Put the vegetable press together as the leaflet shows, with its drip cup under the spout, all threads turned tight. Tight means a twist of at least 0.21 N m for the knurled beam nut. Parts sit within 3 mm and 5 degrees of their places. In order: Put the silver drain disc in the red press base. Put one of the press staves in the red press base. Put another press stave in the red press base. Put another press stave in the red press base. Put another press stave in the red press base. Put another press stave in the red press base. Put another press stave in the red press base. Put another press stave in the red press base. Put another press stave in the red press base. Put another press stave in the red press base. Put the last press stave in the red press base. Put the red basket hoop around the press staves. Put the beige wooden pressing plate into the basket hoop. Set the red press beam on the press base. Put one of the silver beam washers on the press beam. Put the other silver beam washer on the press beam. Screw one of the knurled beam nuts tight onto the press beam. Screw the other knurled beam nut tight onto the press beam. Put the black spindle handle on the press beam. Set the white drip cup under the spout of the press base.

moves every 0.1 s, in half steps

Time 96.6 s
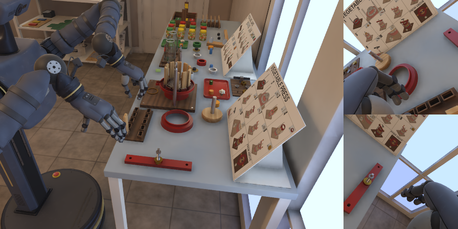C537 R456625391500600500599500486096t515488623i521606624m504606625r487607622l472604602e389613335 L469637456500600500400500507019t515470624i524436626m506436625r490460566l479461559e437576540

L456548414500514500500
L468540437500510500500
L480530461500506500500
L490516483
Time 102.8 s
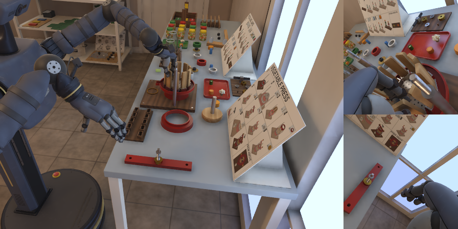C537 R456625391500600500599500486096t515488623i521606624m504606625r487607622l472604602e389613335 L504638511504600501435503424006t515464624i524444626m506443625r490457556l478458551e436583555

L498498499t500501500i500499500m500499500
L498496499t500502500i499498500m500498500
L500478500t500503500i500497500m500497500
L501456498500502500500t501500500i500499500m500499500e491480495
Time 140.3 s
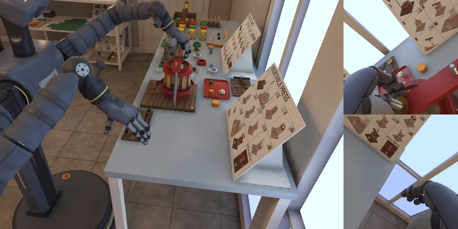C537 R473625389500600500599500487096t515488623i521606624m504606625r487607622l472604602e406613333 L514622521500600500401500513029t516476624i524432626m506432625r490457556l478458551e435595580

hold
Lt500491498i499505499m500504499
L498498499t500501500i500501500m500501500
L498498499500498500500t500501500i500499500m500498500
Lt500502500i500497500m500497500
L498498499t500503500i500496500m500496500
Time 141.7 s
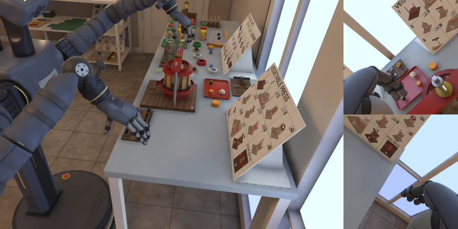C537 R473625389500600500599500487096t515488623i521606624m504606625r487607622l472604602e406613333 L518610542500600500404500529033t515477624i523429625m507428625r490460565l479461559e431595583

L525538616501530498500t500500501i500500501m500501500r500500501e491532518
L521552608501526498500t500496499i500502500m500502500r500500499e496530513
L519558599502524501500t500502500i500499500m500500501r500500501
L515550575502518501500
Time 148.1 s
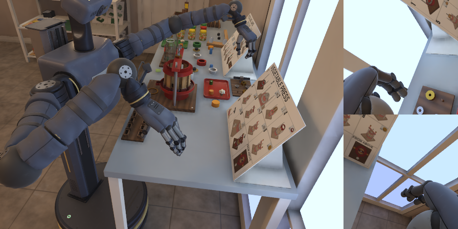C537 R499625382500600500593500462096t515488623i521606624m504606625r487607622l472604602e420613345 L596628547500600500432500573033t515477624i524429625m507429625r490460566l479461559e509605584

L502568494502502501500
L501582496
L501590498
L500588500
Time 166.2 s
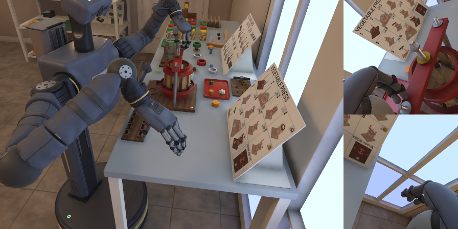C537 R499625382500600500593500462096t515488623i521606624m504606625r487607622l472604602e421613345 L517618546501600501432500573027t514475625i524433626m506432626r490458556l478459551e472628609

L510464503t501501500i500498500r500502507l501502505
L547476512500502500500t500504500i500495500m501495500r500500504l500501503
L586498521500504500500m501496499r500500504
L608518521500506500500l500500502
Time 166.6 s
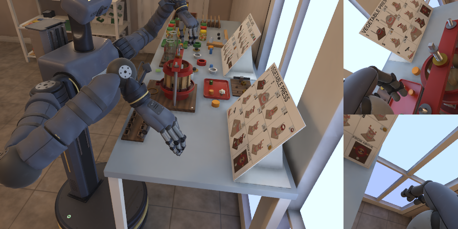C537 R499625382500600500593500462096t515488623i521606624m504606625r487607622l472604602e421613345 L527614549501600500433500574036t515479625i524427626m506427626r490459563l478461556e476623608

L614530517500506500500r500500502
L610542503500506500500r500500502l501500502
L607550490501506498500l501500502
L604558478501506498500r500501501
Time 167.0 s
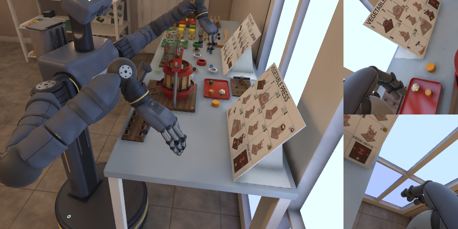C537 R499625382500600500593500462096t515488623i521606624m504606625r487607622l472604602e421613345 L551622550500600500437500578038t515480625i524426626m507426625r490459565l479461558e484618605

L602562473501506498500
L596566470501506498500e544474471
L595566467501506498500
L594564465499506498500
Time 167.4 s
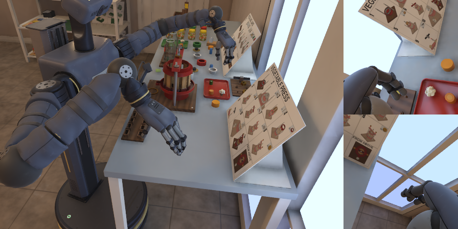C537 R499625382500600500593500462096t515488623i521606624m504606625r487607622l472604602e420613345 L573636544499600501441499581039t515480625i524426626m507426625r490460566l479461559e495613598

L592570462
L592570462501504498500
L592568464501506498500
L587568465499506498500
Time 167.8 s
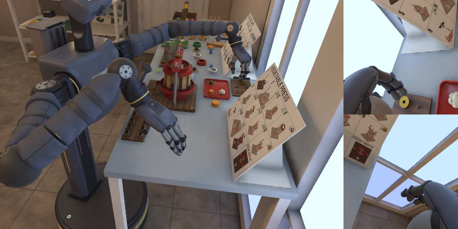C537 R499625382500600500593500462096t515488623i521606624m504606625r487607622l472604602e420613345 L593651536499600500444499583039t515480625i524426626m507426625r490460566l479461559e509612585

L576566468499504498500
L547560480501502498500e535512452
L519548493
L502526499
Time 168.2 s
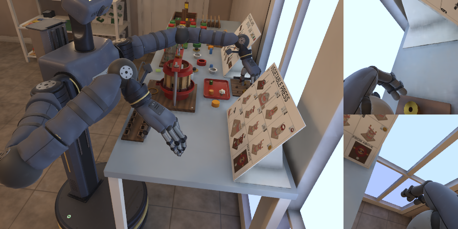C537 R499626382500600500593500462096t515488623i521606624m504606625r487607622l472604602e420613345 L604664532499600500446499584039t515480625i524426626m507426625r490460566l479461559e518615574

hold
L500500500
hold
hold
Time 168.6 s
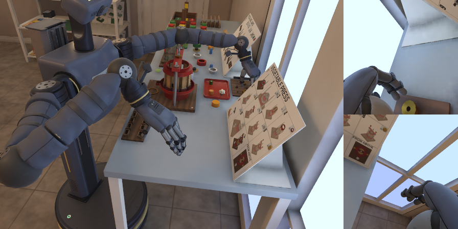C537 R499625382500600500593500462096t515488623i521606624m504606625r487607622l472604602e421613345 L604665532500600500446500584039t515480625i524426626m507426625r490460566l479461559e518616575

L500510500
L500520500500502500500
L501524498
L501522498t500494499i500505499m500504500
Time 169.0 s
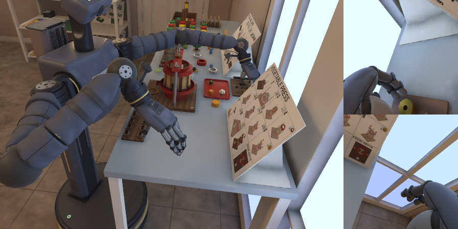C537 R499625382500600500593500462096t515488623i521606624m504606625r487607622l472604602e420613345 L604668531500600500447500585039t515480625i524426626m507426625r490460566l479461559e518617574

L500512500t500493499i500506499m500505500
Li500505500
Lt500496500i500504500m500505500
Li500504500m500505500
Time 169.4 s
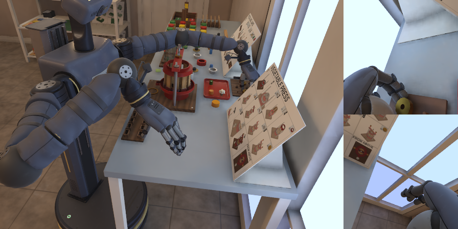C537 R499625382500600500593500462096t515488623i521606624m504606625r487607622l472604602e421613345 L604670531500600500447500585026t515474624i524432625m507432625r490460566l479461559e518618574

Lt501500500i500504500m500505500
Lt500499500i500499500m499500500
L498500499t501494499i499501500m500501499r500500499l500500499
Lt501490498i499502499m500502499r500500497l500500497
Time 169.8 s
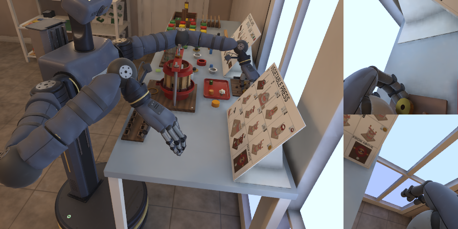C537 R499625382500600500593500462096t515488623i521606624m504606625r487607622l472604602e420613345 L604670531500600500447500585025t515473624i524433625m506434625r490460566l479461559e518618574

Lt501492498i499504499m500504499l501500497
Lt500492498i500505499m500505499r500500497
Lr500500497l501499498
L500496500l500500498
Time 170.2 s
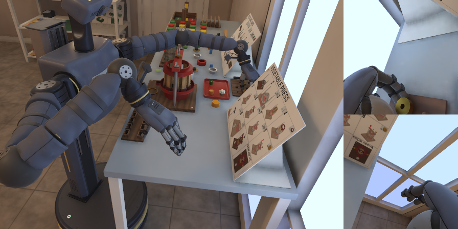C537 R499625382500600500593500462096t515488623i521606624m504606625r487607622l472604602e420613345 L604670531500600500447500585023t515472624i524434625m506435625r490460562l479460556e518618574

L498478499r500500497l500500498
L492456498r500499497l500500498
L468438489500504500500
L440426476498506499500t501492498r500499498l500499498
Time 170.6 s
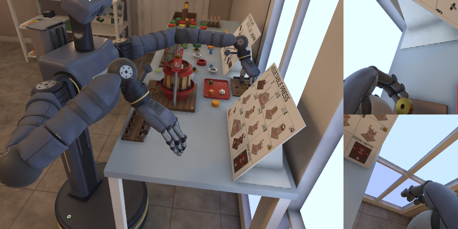C537 R499626382500600500593500462096t515488623i521606624m504606625r487607622l472604602e420613345 L601662530500600500448500585023t515472624i524434625m506435625r490459559l479460553e516615577

L417428470500508500500
L406434466500510500500r500499498e457476548
L402438465499510502500
L400438465499510502500r500499499l500499499
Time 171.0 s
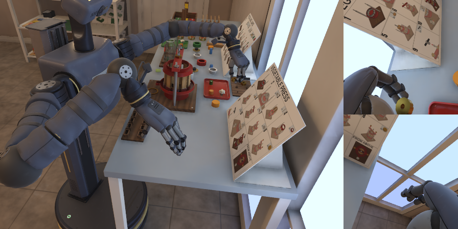C537 R499625382500600500593500462096t515488623i521606624m504606625r487607622l472604602e421613345 L582647523501600500453500589023t515472624i524434625m506435625r490458557l478459552e507610587

L400438463499512502500
L400438463499512502500
L400438463499510502500
L400438463499510502500
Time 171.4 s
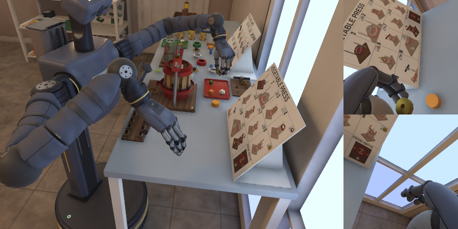C537 R499625382500600500593500462096t515488623i521606624m504606625r487607622l472604602e421613345 L560633515501600500461500592023t515472624i524434625m506435625r490458556l478458551e501609593

L402438463499512502500
L402438463499512502500e494478500
L400436463499512502500e497474497
L400436463499512502500e500470492
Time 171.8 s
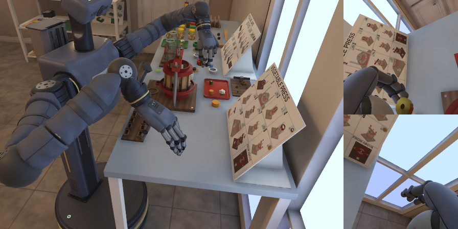C537 R499625382500600500593500462096t515488623i521606624m504606625r487607622l472604602e420613345 L538620507501600500469501595023t515472624i524434625m506435625r490458556l478458551e499605594

L400438463499510502500e504466485
L402440463501510502500e504462485
L410452465499510502500
L421470471499510502500
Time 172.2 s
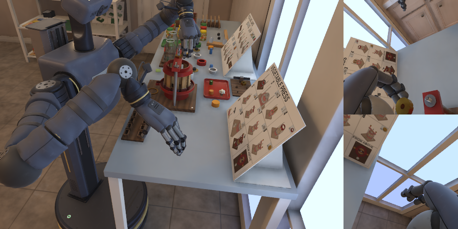C537 R499625382500600500593500462096t515488623i521606624m504606625r487607622l472604602e420613345 L517608499501600500476500597023t515472624i524434625m506435625r490458556l478458551e500598591

L453504482
L483530493
L500528500
hold
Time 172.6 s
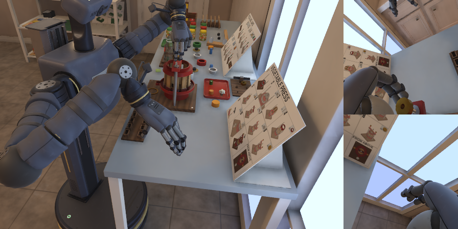C537 R499625382500600500593500462096t515488623i521606624m504606625r487607622l472604602e420613345 L511611496500600500478500598023t515472624i524434625m506435625r490458556l478458551e500598591

hold
hold
hold
hold
